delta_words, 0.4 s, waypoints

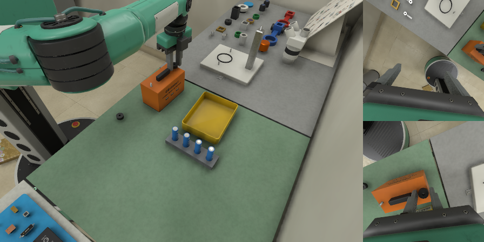R -12 473 634, -1 100 0, 70 1 71, 30. L -30 277 921, 0 100 0, -19 0 -98, 110. Camera 582, 2 78 63, 100 -3 0

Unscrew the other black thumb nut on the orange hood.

R right 0 tipnear 1 cw 54 L right 0 tipaway 0
